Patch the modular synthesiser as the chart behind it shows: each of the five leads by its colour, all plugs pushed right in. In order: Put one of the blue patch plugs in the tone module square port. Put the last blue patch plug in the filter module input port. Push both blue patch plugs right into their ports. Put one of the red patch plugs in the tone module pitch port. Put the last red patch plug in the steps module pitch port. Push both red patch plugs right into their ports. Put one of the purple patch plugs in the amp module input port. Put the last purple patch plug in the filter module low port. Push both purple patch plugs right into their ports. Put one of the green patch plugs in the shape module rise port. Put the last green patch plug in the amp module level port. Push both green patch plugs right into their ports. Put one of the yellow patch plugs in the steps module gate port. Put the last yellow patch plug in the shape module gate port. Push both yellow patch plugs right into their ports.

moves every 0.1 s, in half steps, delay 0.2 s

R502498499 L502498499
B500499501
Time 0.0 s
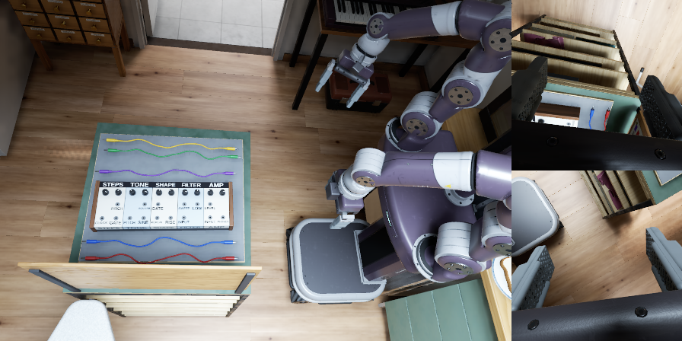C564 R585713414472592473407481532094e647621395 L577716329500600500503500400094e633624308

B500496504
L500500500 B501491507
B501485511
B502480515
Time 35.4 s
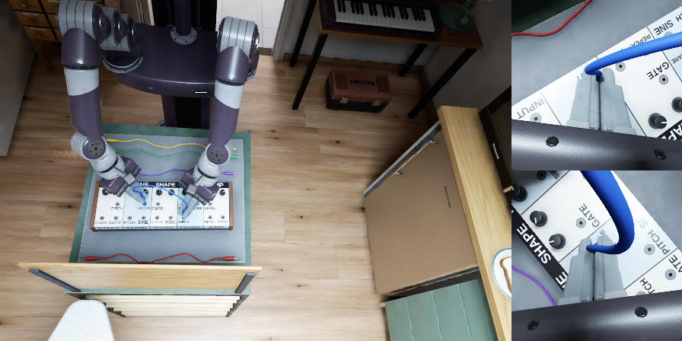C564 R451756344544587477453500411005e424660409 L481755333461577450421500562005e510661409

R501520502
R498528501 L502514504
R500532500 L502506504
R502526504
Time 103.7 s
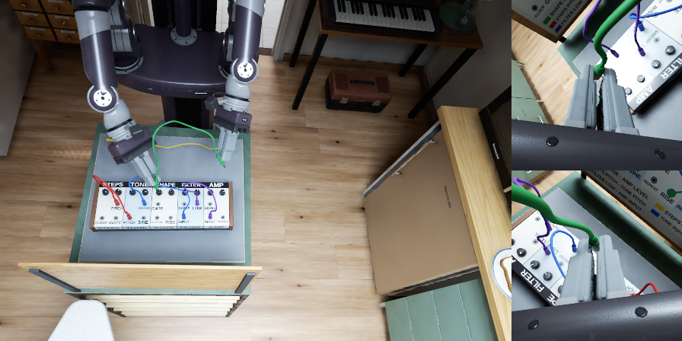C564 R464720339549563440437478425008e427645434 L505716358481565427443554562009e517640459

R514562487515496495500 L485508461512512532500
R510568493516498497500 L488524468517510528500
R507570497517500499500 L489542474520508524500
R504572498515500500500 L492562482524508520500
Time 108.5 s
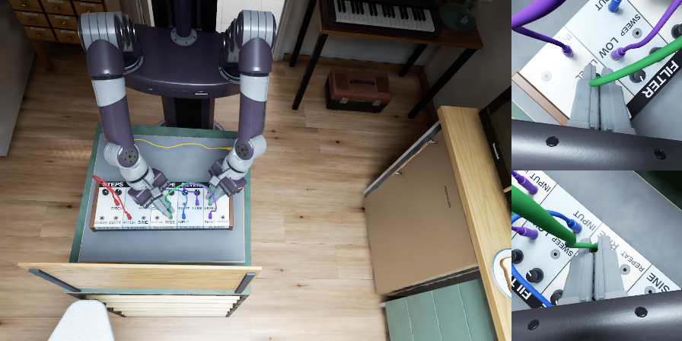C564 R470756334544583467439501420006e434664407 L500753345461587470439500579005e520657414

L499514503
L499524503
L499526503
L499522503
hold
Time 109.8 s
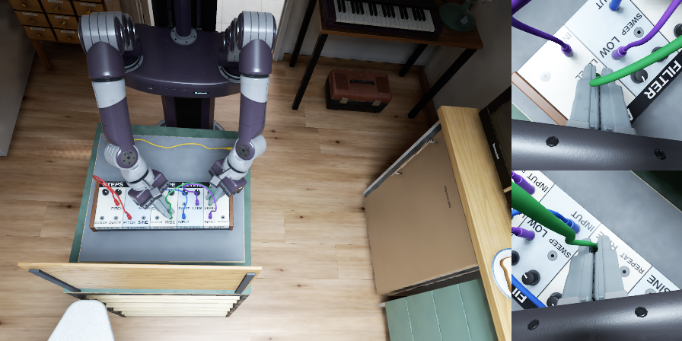C564 R470758334546582465439500421006e434665405 L500755345460586468439501579005e520658413

hold
R499512503 L499502503
R497502503 L497500503
R497500503
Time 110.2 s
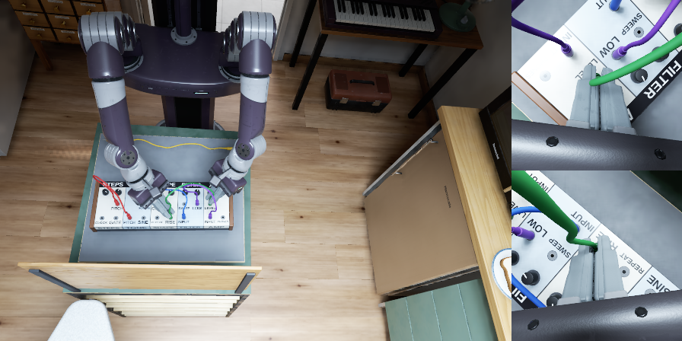C564 R470758334546582465439500421006e434665405 L500755345460586468439501579005e520658413

R499500503501500502511 L497500503500500500511
hold
hold
hold
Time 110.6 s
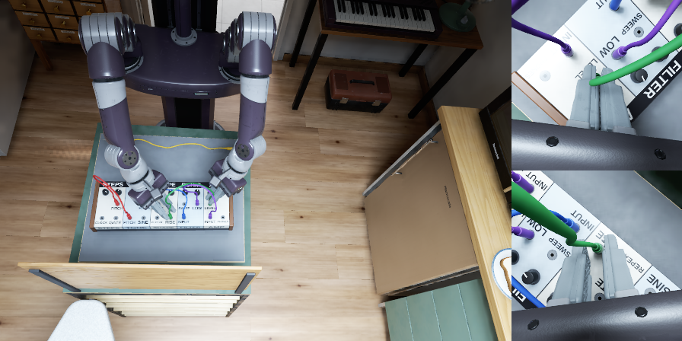C564 R470758334544583466439500421017e434665406 L500755345460586469439500579016e520658413

R497496503 L501496502
R496492506 L504490505
R491484509 L508482508
R484468514 L513468514
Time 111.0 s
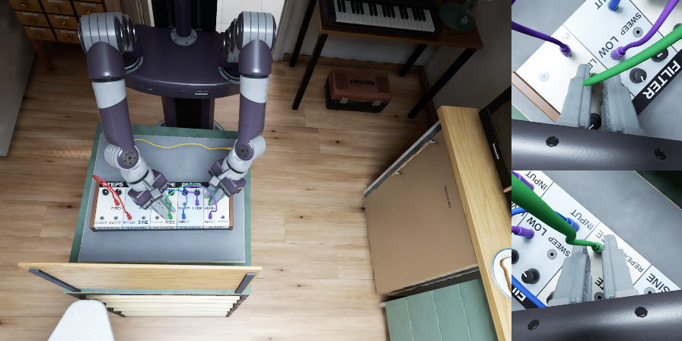C564 R470757334544583466439500421017e434664406 L500754345460586469439500579016e520657414

R476454520 L516456517
R473440523496500500500 L519440518496500500500
R473428523491500500500 L519430518493500499500
R477418523487500499500 L515420515486500498500
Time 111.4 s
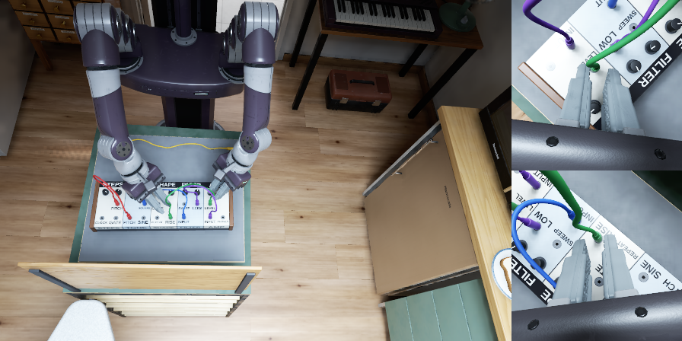C564 R466751337544583466439500421017e432661410 L503748347460586469439500579016e521654418

R479412522481502502505 L508414514479498496506
R478412525476504504500 L507416515474496496500
R475416533470504507500 L506426519471496493500
R470432542470506511500 L506444524469494490500
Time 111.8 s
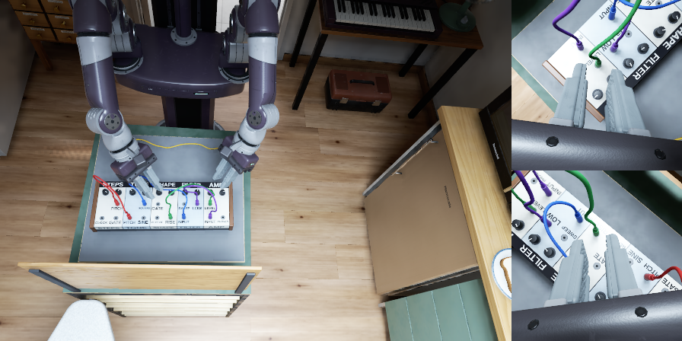C564 R462733341543578456438490422022e429651422 L506731350462582458438511578022e521647431

R464448547470506516500 L507460530470492487500
R460468553472508521500 L510476537474492481500
R457482556476508526500 L512488541477492477500
R454494558483508530500 L512496543480492474500
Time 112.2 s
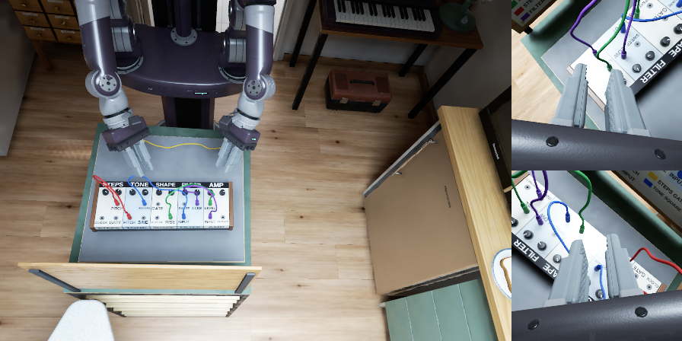C564 R454720351533569436437465430022e425642446 L507720356473573437436535569022e518641451

R454500558486508533500 L512500543485492472500
R454504560488508536500 L513502544490492467500
R455506557491506539500 L512502543492494467500
R455508557496504539500 L512500543495496465500
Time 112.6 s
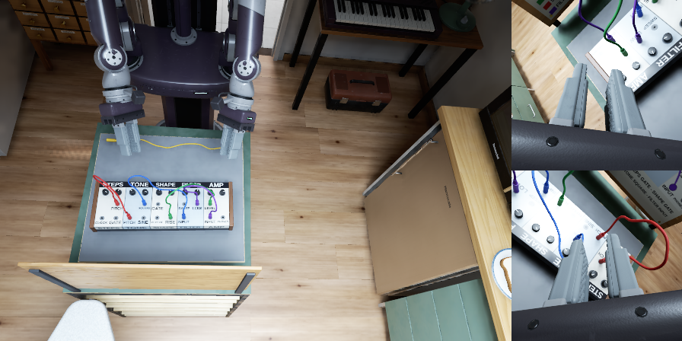C564 R445718363514566426444444439022e423640461 L510719365491568427442555559022e517640463

R455510557502504539500 L514504542502496464500
R455514557506504539500 L514510542511496465500
R456518554509504540500 L512516541515498465500
R461522550515502539500 L507530536523498468500
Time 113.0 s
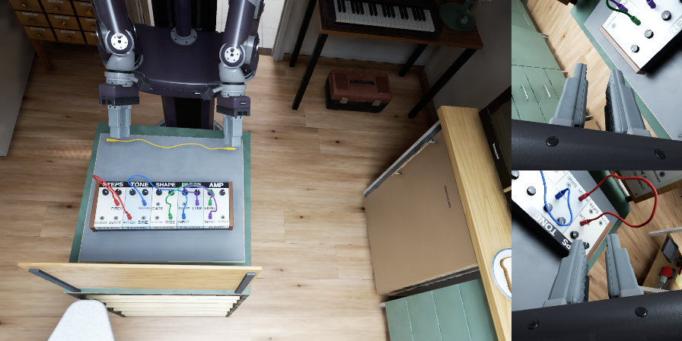C564 R437719373496566425458431441022e420640468 L512719372508567426454568557022e518640470

R464526547519502538500 L507542530529498472500
R468532541524502533500 L507554521533500476500
R471534537525502532500 L505562517534500478500
R475536533529502531500 L505572515538498481500e469512422
